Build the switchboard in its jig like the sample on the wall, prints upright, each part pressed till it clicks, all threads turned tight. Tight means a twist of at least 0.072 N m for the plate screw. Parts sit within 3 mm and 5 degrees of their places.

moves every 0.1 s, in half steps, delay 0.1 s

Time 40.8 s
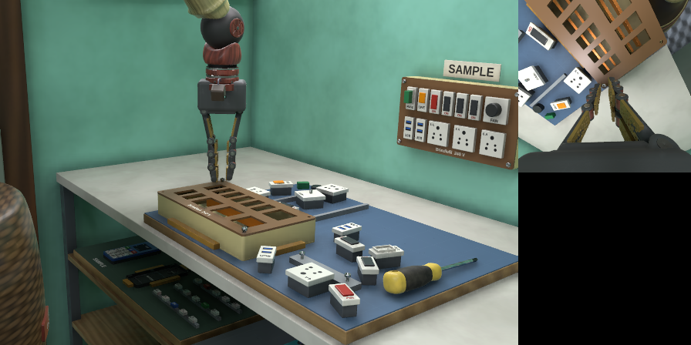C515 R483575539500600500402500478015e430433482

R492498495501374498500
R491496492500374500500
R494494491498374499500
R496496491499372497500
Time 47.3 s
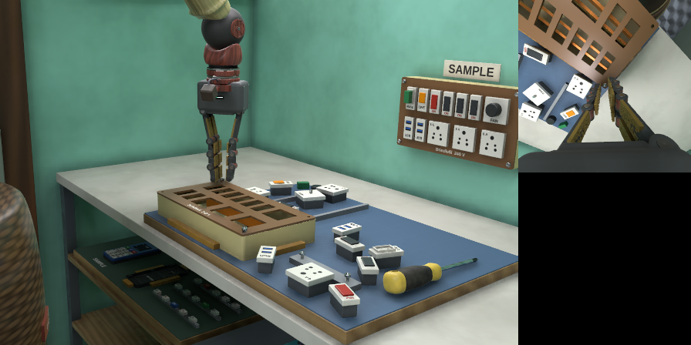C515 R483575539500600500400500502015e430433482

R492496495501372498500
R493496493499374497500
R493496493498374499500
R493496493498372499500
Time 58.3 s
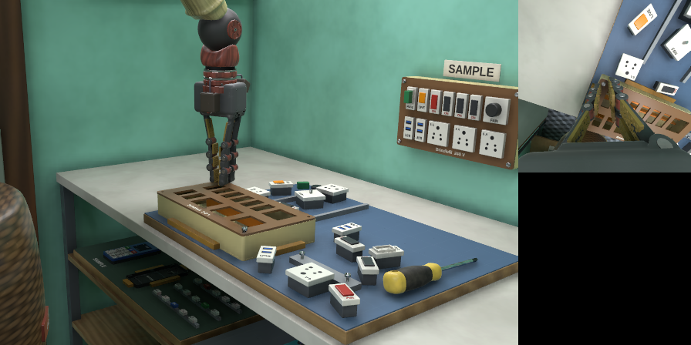C515 R482575535500600500587500451015e430432480

R498496499
hold
hold
hold
R502496497500450500500
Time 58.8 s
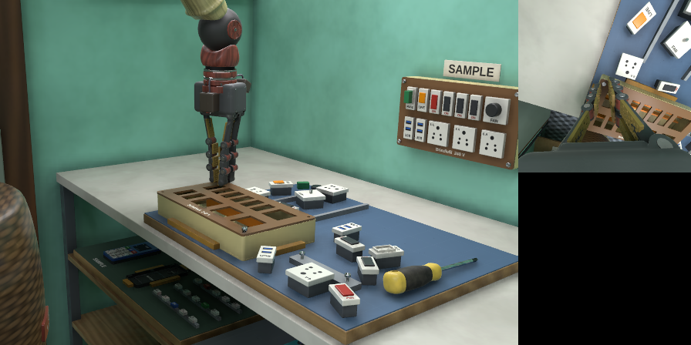C515 R482575535500600500587500451015e430432480

R505496496500400500500
R507496497501374498500
R506496499499374497500
R504496500499374497500
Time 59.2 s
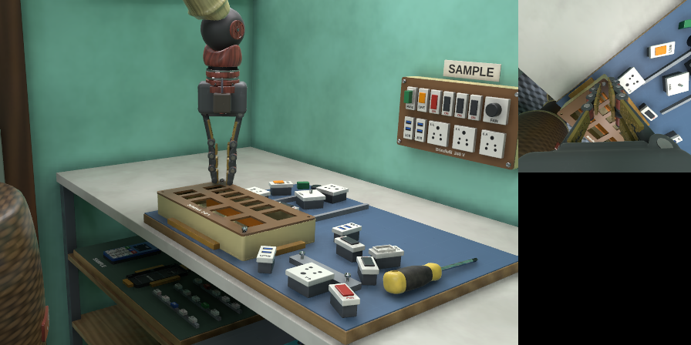C515 R484575535500600500597500524015e430432480

R503496502498372499500
R503496502500372500500
R502496504500372500500
R502496504501374498500
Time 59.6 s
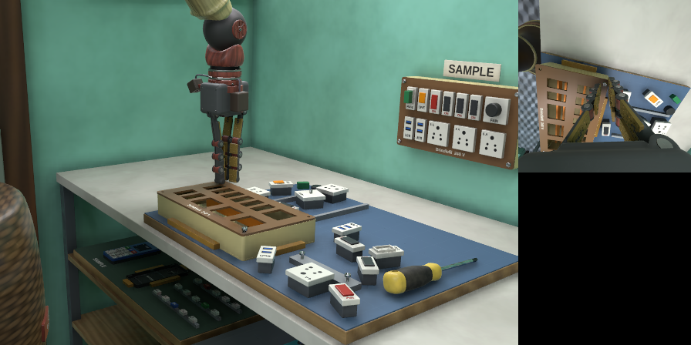C515 R485575536500600500552500585015e431433481

R500496504499372497500
R497496505499372497500
R497496505498372499500
R495496504500374500500
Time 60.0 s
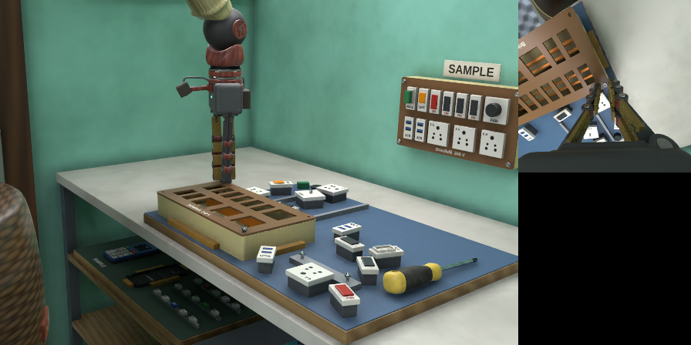C515 R485575538500600500466500594015e431433482

R495496504500374500500
R492496502501374498500
R491496499499372497500
R490496496499372497500
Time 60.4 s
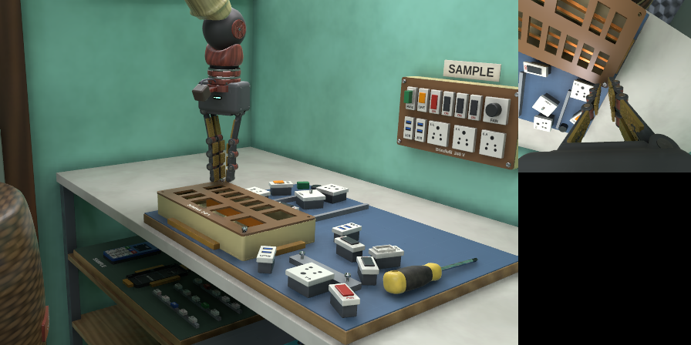C515 R484575539500600500406500534015e431434482

R492496497498372499500
R492496497500374500500
R493498496500374500500
R493496493501372498500
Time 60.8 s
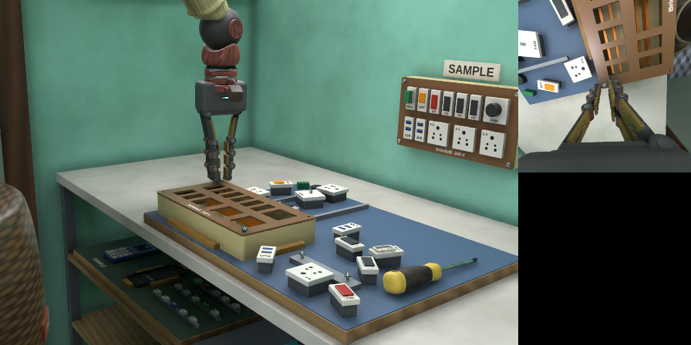C515 R482575538500600500421500439015e430433482

R494496491499372497500
R495496490499372497500
R496498491498372499492
R499498490500374500500
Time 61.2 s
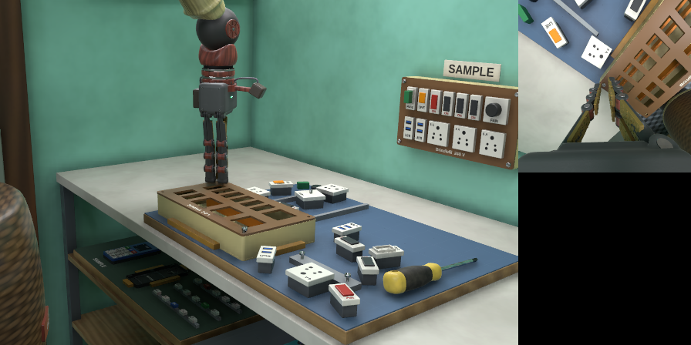C515 R481575537500600500498500400015e429432481

R501498491500382500500
R500498493500422500500
hold
R499496497500494500500
